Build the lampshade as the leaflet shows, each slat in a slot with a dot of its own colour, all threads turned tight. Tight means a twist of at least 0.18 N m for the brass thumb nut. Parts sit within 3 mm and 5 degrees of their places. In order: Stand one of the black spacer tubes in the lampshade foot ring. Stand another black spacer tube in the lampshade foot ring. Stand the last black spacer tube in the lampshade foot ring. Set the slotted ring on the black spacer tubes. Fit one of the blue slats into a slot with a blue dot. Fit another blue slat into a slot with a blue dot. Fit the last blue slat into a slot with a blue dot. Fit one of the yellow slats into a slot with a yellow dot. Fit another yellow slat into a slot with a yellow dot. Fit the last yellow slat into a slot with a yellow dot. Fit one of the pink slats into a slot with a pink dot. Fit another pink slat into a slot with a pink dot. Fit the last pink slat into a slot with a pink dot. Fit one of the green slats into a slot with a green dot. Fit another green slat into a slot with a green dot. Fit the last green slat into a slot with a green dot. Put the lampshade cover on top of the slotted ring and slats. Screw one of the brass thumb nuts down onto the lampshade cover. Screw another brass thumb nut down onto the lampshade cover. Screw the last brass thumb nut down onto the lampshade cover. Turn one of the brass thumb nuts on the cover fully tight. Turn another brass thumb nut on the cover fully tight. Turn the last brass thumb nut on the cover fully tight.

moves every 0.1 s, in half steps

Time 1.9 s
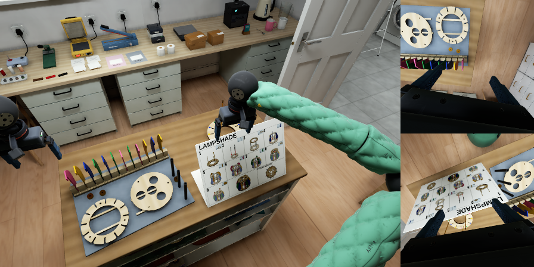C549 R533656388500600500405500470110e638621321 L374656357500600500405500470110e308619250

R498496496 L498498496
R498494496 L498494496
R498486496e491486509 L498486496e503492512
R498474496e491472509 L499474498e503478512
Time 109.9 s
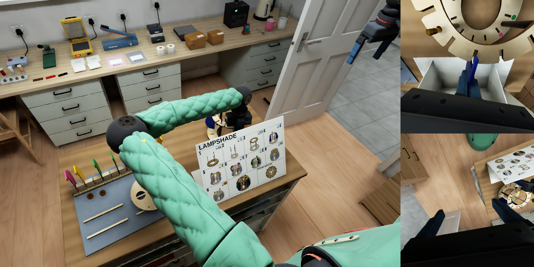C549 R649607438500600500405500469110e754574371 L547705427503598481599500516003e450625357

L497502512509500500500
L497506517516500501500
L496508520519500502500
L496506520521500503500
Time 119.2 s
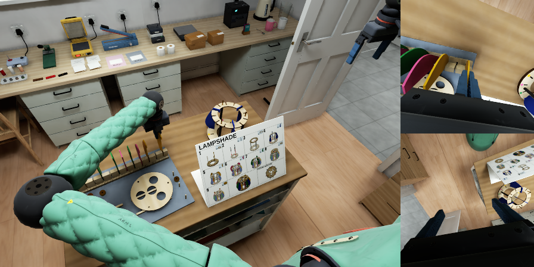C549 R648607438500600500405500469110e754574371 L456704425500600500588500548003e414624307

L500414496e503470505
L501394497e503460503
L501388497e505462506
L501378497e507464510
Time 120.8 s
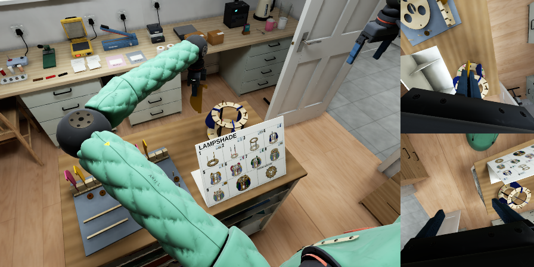C549 R649607438500600500405500469110e754574371 L500660450500600500505500600003e435600337

L574538541502444499500e559512574
L546570523502466499500e538536553
L522598510e522554538
L504616498e509566524
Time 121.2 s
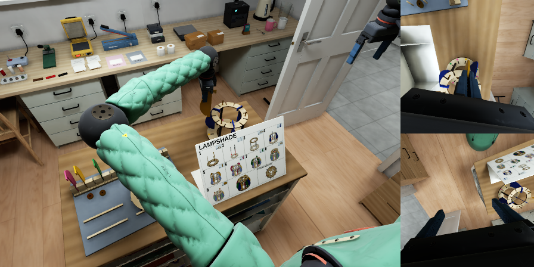C549 R649608438500600500405500469110e754574371 L509677455500600500484500599003e441604347

L498612496e512564525
L498610496e514562525
L501600497500500500500e515558524
L504576498e517546523
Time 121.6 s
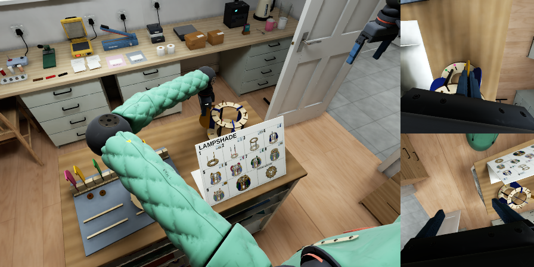C549 R649607438500600500405500469110e754574371 L509699455500600499485501599003e442615349

L505556497e515534517
L505534497
L503520497
L500512496
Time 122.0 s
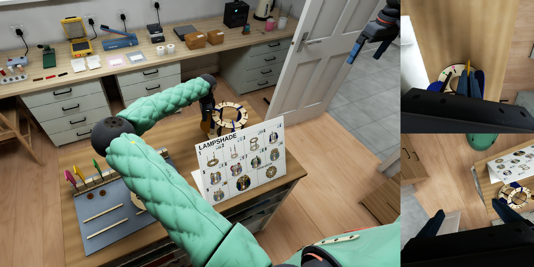C549 R649607438500600500405500469110e754574371 L510706455500600500485500599003e443619351

hold
hold
hold
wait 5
L497496497
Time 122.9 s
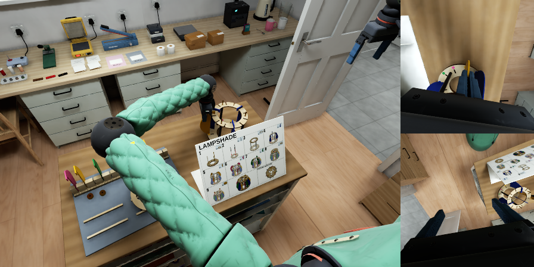C549 R649607438500600500405500469110e754574371 L510707455500600500485500599003e443620351

hold
hold
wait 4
L503498497
L505500497
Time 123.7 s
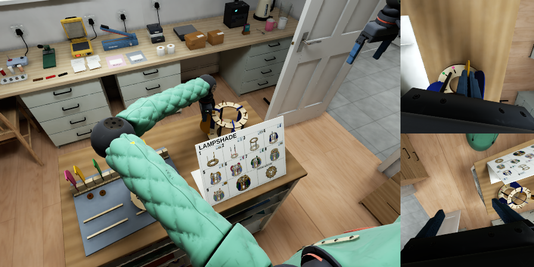C549 R649607438500600500405500469110e754574371 L510707455500600500485500599003e443620351

L511502499
L515502500
L521502502
L522502501
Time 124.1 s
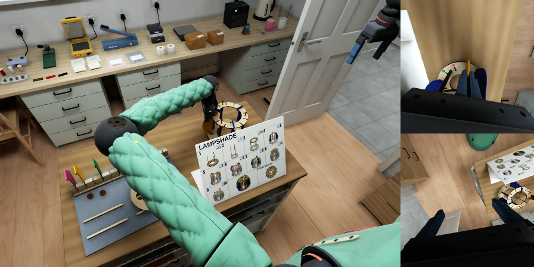C549 R649607438500600500405500469110e754574371 L514708455500600500485500599003e444621352

L521504502
L515504500
L508506498
L501506497
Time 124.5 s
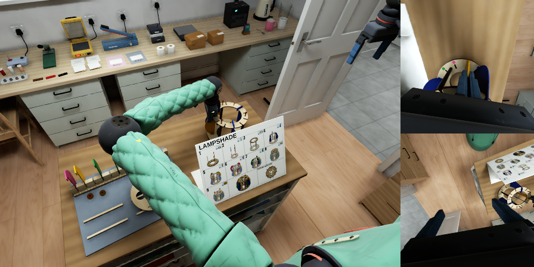C549 R649607438500600500405500469110e754574371 L516709456500600500485500599003e446622354

hold
hold
hold
L499500498
L498496496
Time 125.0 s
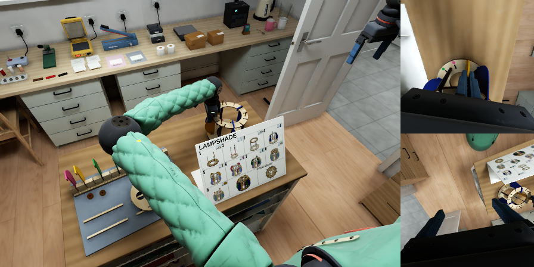C549 R649607438500600500405500469110e754574371 L516709456500600500485500599003e446622354

L498492496
L497488497
hold
hold
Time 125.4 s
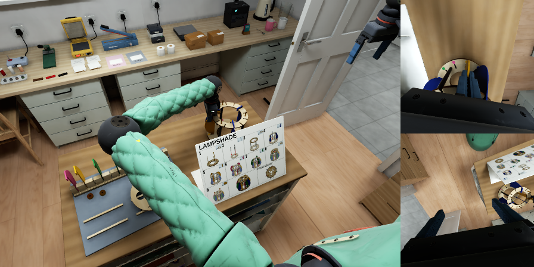C549 R649607438500600500405500469110e754574371 L516708456500600500485500599003e446622354

hold
hold
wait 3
L501498497
L501502497
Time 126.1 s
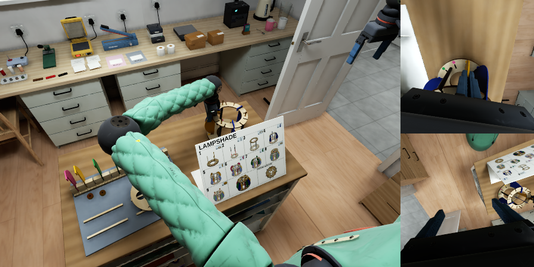C549 R649607438500600500405500469110e754574371 L516708456500600500485500599003e446622354

L501506497
L499508498e512510512
Re489494510 Le513506514
L501502497
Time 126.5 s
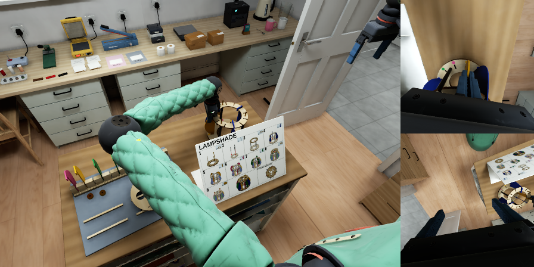C549 R649607438500600500405500469110e754573371 L516709456500600500485500599003e447621354

hold
hold
hold
hold
L498500496
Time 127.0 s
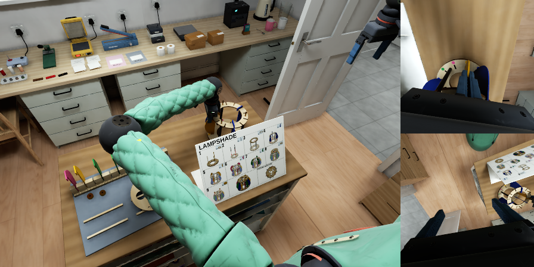C549 R649607438500600500405500469110e754574371 L517710456500600500485500599003e447622354

L498504496
L498506496
L499506498
hold
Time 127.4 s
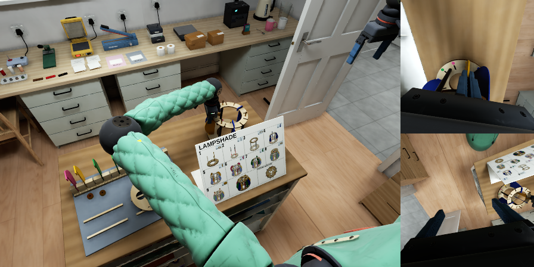C549 R649607438500600500405500469110e754574371 L517711456500600500485500599003e447623354

hold
hold
L498498496500500500515
hold
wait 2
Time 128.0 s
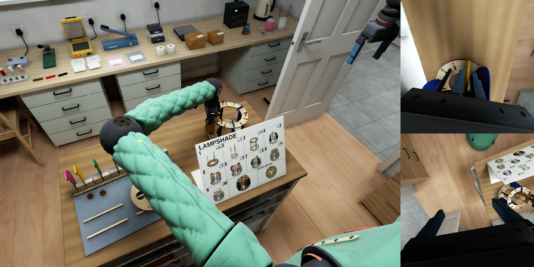C549 R649607438500600500405500469110e754574371 L517712456500600500485500599015e447623355

hold
hold
hold
hold
L498476496
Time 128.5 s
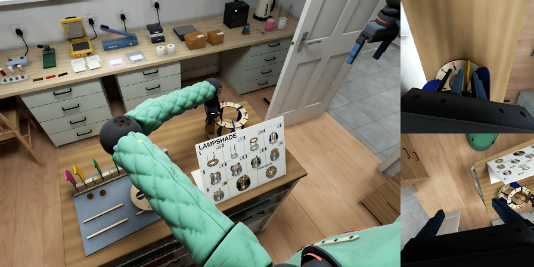C549 R649607438500600500405500469110e754574371 L516712456500600499485501599018e447623354

L498450496
L498416496e503470501
L496396495502498499500e501456497
L481394487500490500500e496454491
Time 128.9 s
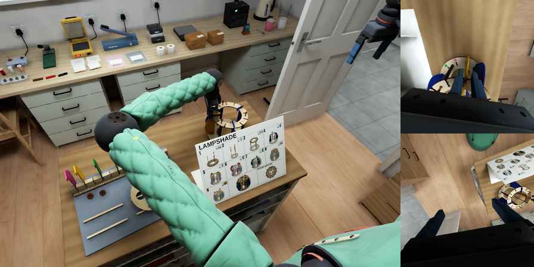C549 R649607438500600500405500469110e754573371 L516697456500600500484500599018e445615352

L460410476499478498500e484466479
L438436467499458498500e467478462
L421466457500440500500e462488456
L411490451500432500500e455500446
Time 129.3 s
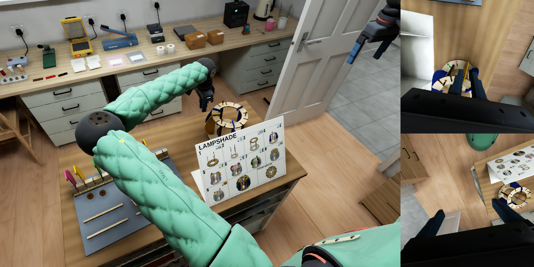C549 R649607438500600500405500469110e754573371 L505684450500600500458500591018e437608343

L405496447500430500503e453506440
L401496447499430498500e454504438
L402498446499430498500e459502440
L402498446500430500500e460506437
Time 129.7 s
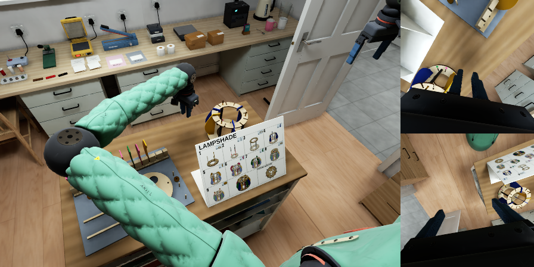C549 R649607438500600500405500469110e754574371 L486684440501600501420501560021e426608328

L402498444498428501500e462508436
L402498446498430501500e468504440
L401498447500430500500e470504439
L403498448500430500503e471506438
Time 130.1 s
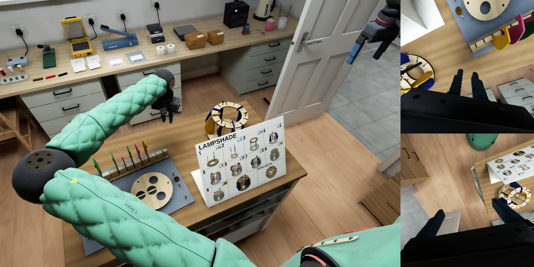C549 R649608438500600500405500469110e754574371 L466684429501600501401500513021e418608312

L405500447500430500500e475512446
L408502450500430500500e478512448
L417508454500436500500e484508455
L432520463500450500500e489514472
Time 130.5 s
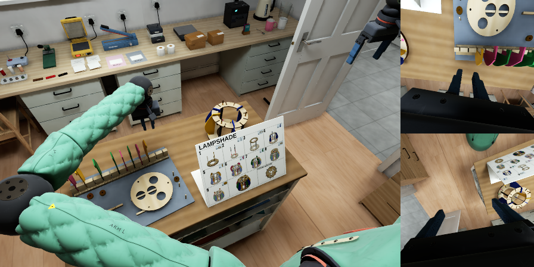C549 R648607438500600500405500469110e754574371 L447685419501600501407501464024e412609297

L455530474500470500500
L475532485500486500500
L490524493
L501510497
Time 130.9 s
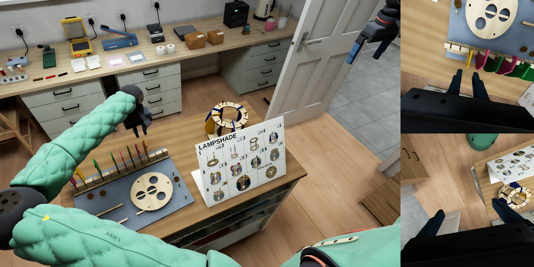C549 R648607438500600500405500469110e754574371 L440691416501600501412501452024e410612293

hold
L503496497
hold
hold
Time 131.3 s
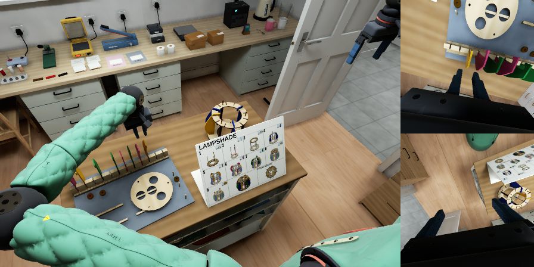C549 R648607438500600500405500469110e754574371 L440692415500600501412501452024e410612293

hold
L502498499
L503498501
hold
hold
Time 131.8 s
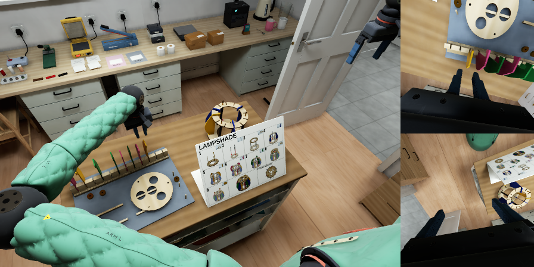C549 R648607438500600500405500469110e754574371 L440692416500600501412501452024e411612294

hold
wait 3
L499512498
L499528498500500500496
L499542498
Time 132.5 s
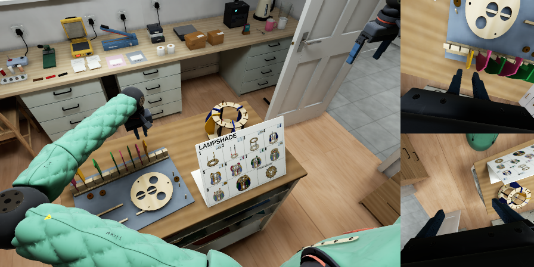C549 R648607438500600500405500469110e754574371 L440695416500600501412501452024e411614294

L499548498500500500491
L501554497e506516523
L501552497
L501540497
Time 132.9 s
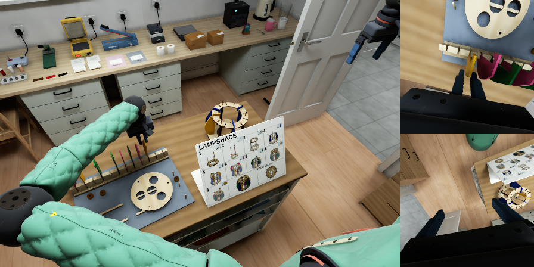C549 R648607438500600500405500469110e754574371 L440706416500600501412501452015e411617296

L501524497
L501510497
L499500498500500500497
L499496498
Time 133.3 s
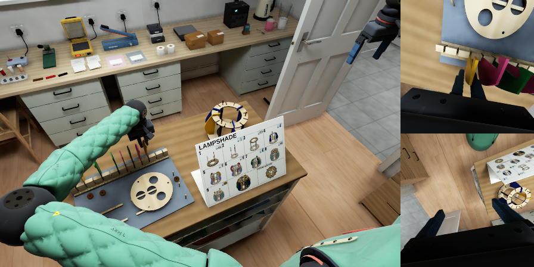C549 R648607438500600500405500469110e754574371 L440710416501600501412501452014e411618297

L501496497500500500486
L501498497
hold
hold
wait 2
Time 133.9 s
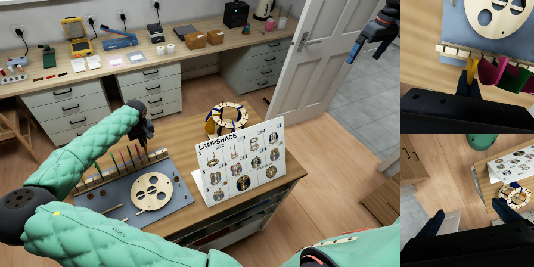C549 R648607438500600500405500469110e754574371 L440709416500600500412501452003e411618297

L501474497
L501450497
L501422497e503476505
L501406497e503468501
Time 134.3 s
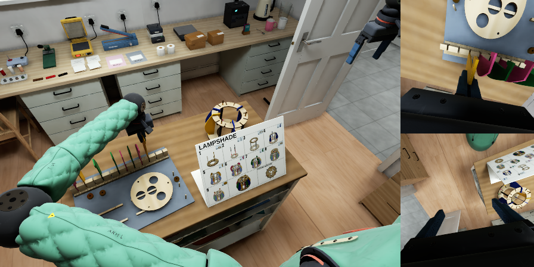C549 R648607438500600500405500469110e754574371 L440699416500600501412501452003e411616295

L501388497e504464505
L501376497e505462502
L502366499e507458506
L507366501e510458511
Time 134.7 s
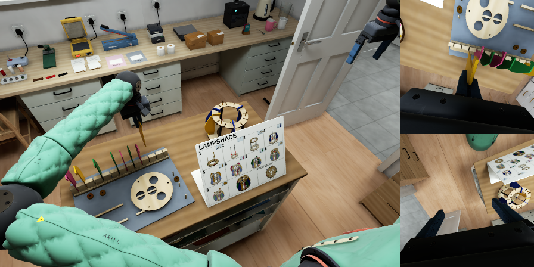C549 R648607438500600500405500469110e754574371 L440677416501600501412501452003e411607292

L530384517498506501500e517462536
L560410539498512501500e527466567
L589446558498518501500e536472593
L604480569500522500500e543478603
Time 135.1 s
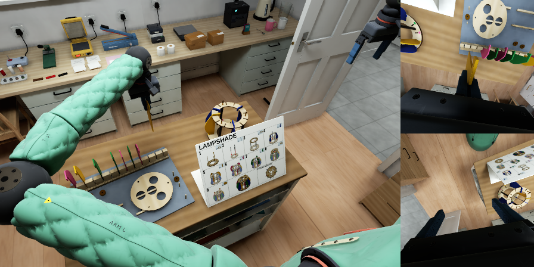C549 R648607438500600500405500469110e754574371 L453658425500600500408500460003e415600301

L615500572500526500500
L616500574500526500500
L610500571502524499500e557496610
L612500571502524499500e565496611
